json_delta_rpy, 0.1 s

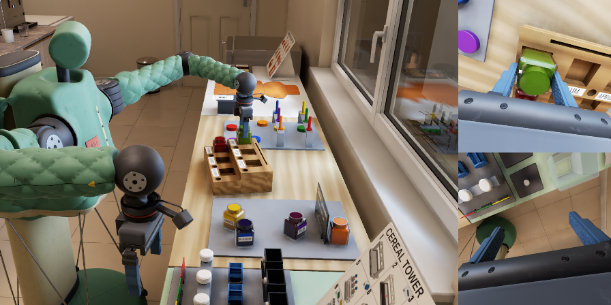R 564 -686 292, 0 0 -100, 0 -100 0, 110. L 605 384 135, 0 0 -100, 33 -94 0, 56. Base. Camera 825 -1337 860, -14 89 -43, 99 17 2

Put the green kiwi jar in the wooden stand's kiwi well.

{"left": {"position": {"x": 0.4, "y": 0.0, "z": -2.1}, "grip": 0.40}}
